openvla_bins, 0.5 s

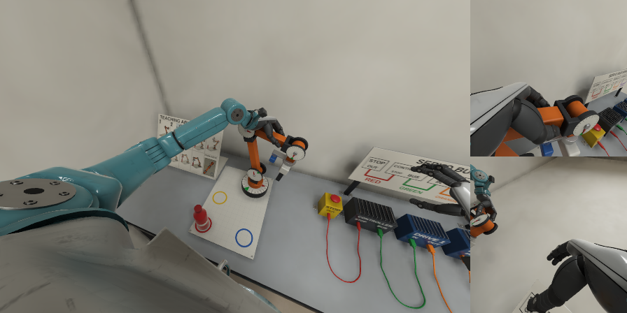R 517 84 445, -12 -15 98, -9 -98 -16, 81, tips 15 -1 124, 21 95 125, 4 95 125. L 171 -59 593, 60 76 25, -49 60 -64, 27, tips 12 -27 124, 18 -68 125, 3 -69 125. Base. Head 32 44. Camera 734, 0 -71 -70

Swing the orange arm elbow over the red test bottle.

128 128 128 128 128 128 216 128 128 128 128 128 128 128 128 128 170 170 87 132 153 159 31 128 128 128 128 128 128 128 128 128 128 128 128 128 128
